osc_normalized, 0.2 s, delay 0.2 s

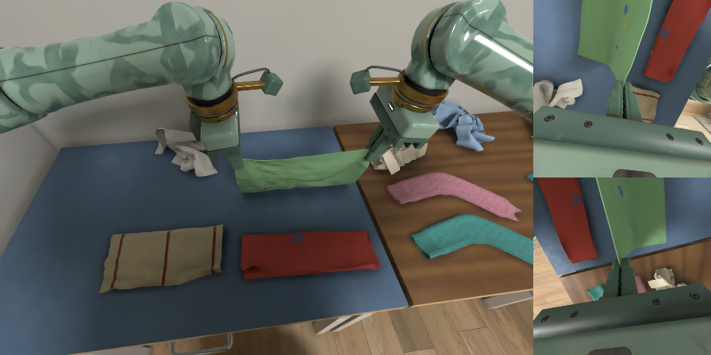R 493 -198 958, 3 14 -99, 99 10 5, 2. L 471 55 961, 6 -13 -99, -99 -11 -5, 2. Base. Head 0 52. Camera 172 0 1293, 62 0 -79, 0 -100 0

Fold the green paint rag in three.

[-0.059, -0.006, -0.122, 0.002, 0.059, -0.002, 0.93, -0.057, -0.001, -0.117, 0.004, 0.061, 0.001, 0.93, 0.000, 0.000, 0.000, 0.000, 0.000]
